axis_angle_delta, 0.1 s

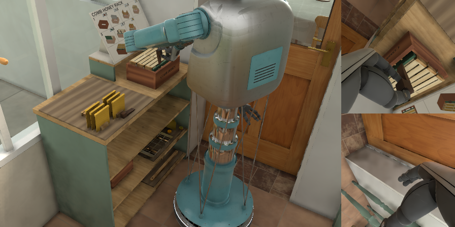R 60 -292 655, -85 -6 -52, 23 -93 -27, 96, tips 15 -12 123, 21 106 124, 4 106 125. L 458 82 1015, 95 25 -19, 11 31 94, 10, tips 15 -30 124, 15 -64 125, 6 -45 63. Base. Camera -937 1025 1822, 66 -48 -58, -57 -82 3

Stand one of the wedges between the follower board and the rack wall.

left position: 0.6 -1.4 -0.3; rotation: 0.70 -0.29 -0.66 3.4; gripper: 0.0; thumb: 0.1 -1.2 -0.4; index: 0.2 1.1 -0.3; middle: 0.0 0.0 0.0
base: 0.0 0.0 0.0
